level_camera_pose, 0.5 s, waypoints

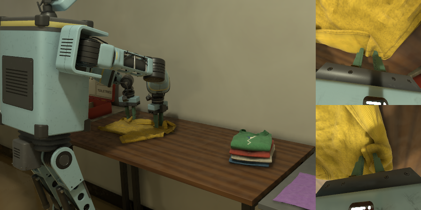R -23 604 1874, 0 100 0, 65 0 76, 27. L -178 595 2007, 4 100 3, -91 2 41, 27. Base. Camera 1408, -1 26 97, 100 5 0
R494651719500600500565500576027 L455649752504600503409502541027 B500500500

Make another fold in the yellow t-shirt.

R495653719500600500565500576010 L454650752504600503407502537011
